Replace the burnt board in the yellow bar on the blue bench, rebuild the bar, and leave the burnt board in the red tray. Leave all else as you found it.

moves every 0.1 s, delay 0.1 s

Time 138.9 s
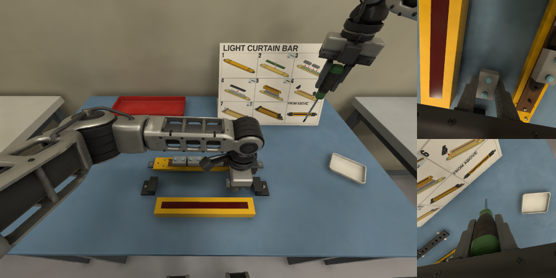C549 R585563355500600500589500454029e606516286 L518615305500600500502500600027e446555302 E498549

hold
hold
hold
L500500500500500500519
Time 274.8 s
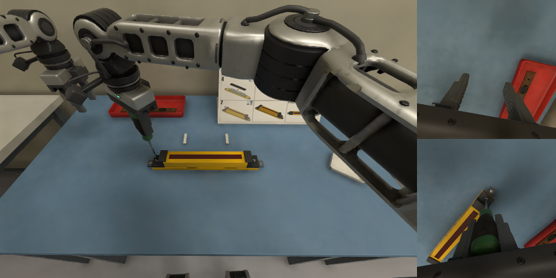C549 R457575326500600500421499562029e527521304 L401581362500600500502500600057e395519290 E498549

R500498500499498500500
R500496500499496500500
R500495499
R500496500500495500500
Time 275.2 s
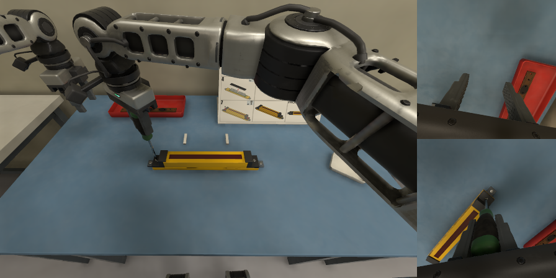C549 R457574325500600500419500559029e527521304 L401581362500600500502500600057e395519290 E498549

R500498500500476500500
R499499501500455500500
R499500500500445500500
R499500500501443500500
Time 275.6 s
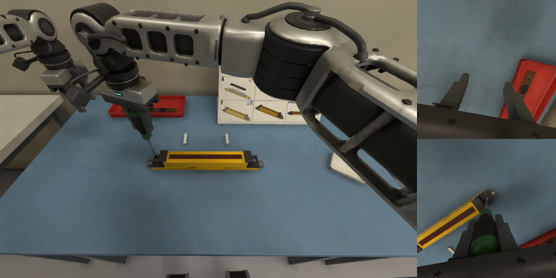C549 R457573326500600499400500507029e526521304 L401581362500600500502500600057e395519290 E498549

R499500500501443500500
R499500500500443500500
R500500499499443500500
R500500499499443500500
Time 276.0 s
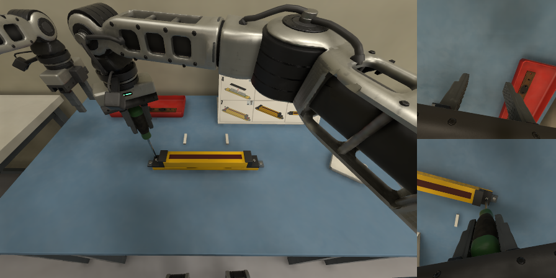C549 R457574325500600500430500429029e525522304 L401581362500600500502500600057e395519290 E498549

R500499500500443500500
R500499500500443500500
R500500499500443500500
R500500499500443500500
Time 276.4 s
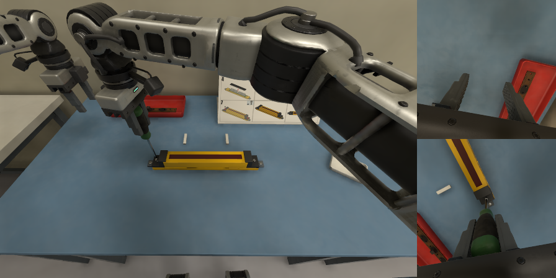C549 R457573325500600500508500400029e525522304 L401581362500600500502500600057e395519290 E498549

R500500499500443500500
R500500500499443500500
R501500500499443500500
R501500499500443500500
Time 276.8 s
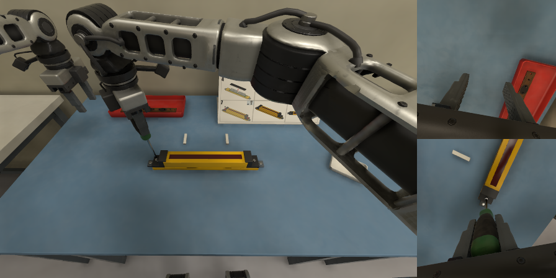C549 R457573325500600500574500433029e526522304 L401581362500600500502500600057e395519290 E498549

R501499499500442500500
R500499500500442500500
R500500500500443500500
R501500500500443500500
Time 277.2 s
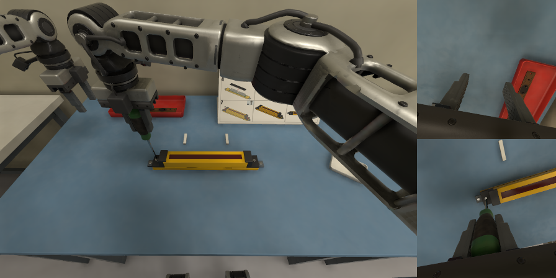C549 R457573325500600500597500523029e526523304 L401581362500600500502500600057e395519290 E498549

R501500500500443500500
R501500500500447500500
R500500501500467499500
R500500501500488499500
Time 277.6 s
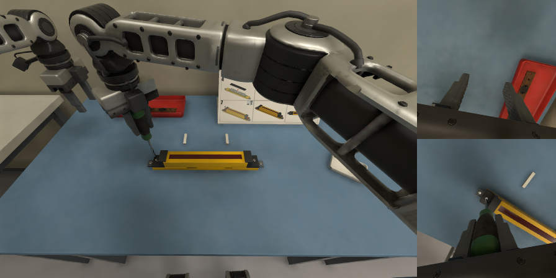C549 R457574325500600500558500581029e526523304 L401581362500600500502500600057e395519290 E498549

hold
hold
R500502500
R500504500
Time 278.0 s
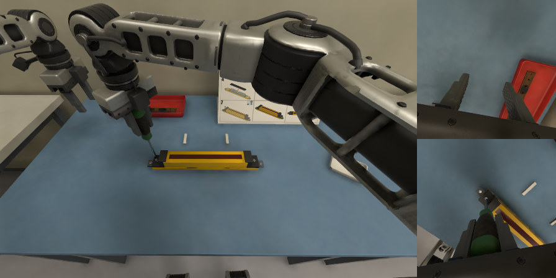C549 R457574325500600500557500582029e526523304 L401581362500600500502500600057e395519290 E498549

R500504500
R500503500500504501500
R500502500500524501500
R499501499500545500500
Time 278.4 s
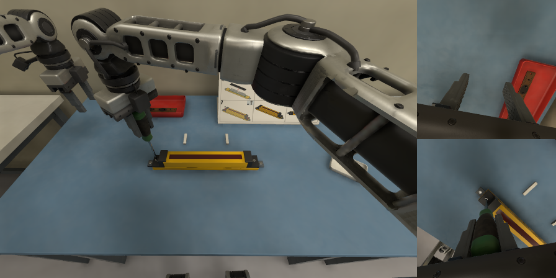C549 R457575325500600500563500578029e527524305 L401581362500600500502500600057e395519290 E498549

R499501499500555500500
R499501500500557500500
R499501500500558500500
R499501500500558500500
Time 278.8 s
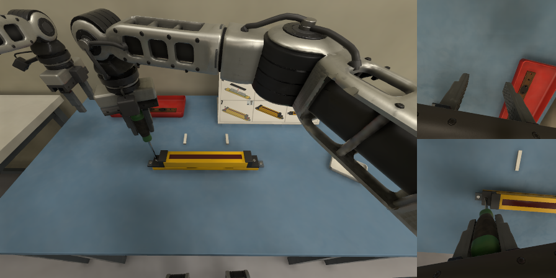C549 R457575325500600500600500508029e526523304 L401581362500600500502500600057e395520290 E498549

R500501500500557500500e501503500
R500501501500557500500
R500501501500558500500
R500501501500558500500
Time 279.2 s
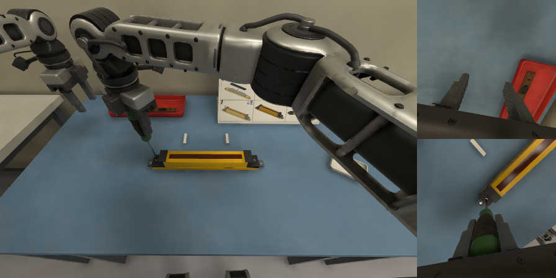C549 R457575325500600500570500429029e526523304 L401580362500600500502500600057e395519290 E498549

R500501501500558500500
R500501501500558499500
R500501501500557499500
R501501500500557499500
